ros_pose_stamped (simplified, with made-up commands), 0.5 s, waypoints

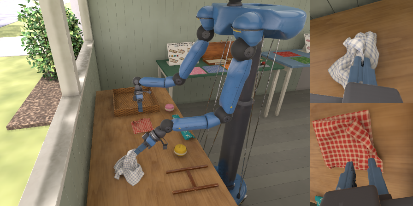R 522 -305 96, 0 38 -92, 2 -92 -38, 24. L 615 194 125, 76 0 -65, -27 -91 -32, 2. Base. Camera 700 1114 929, -18 -86 -48, -98 21 -2
right_pose: {position: {x: 0.5220, y: -0.3053, z: 0.0961}, orientation: {x: -0.981, y: -0.012, z: -0.001, w: 0.194}}
right_gripper: {position: 0.0237}
left_pose: {position: {x: 0.6153, y: 0.1942, z: 0.1247}, orientation: {x: -0.886, y: 0.194, z: -0.411, w: 0.091}}
left_gripper: {position: 0.0023}
base: {forward: 0.0000, left: 0.0000, turn_left: 0.000}

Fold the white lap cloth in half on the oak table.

right_pose: {position: {x: 0.5219, y: -0.3053, z: 0.0962}, orientation: {x: -0.981, y: -0.012, z: -0.001, w: 0.194}}
left_pose: {position: {x: 0.6187, y: 0.1918, z: 0.1958}, orientation: {x: -0.886, y: 0.194, z: -0.412, w: 0.092}}
left_gripper: {position: 0.0045}
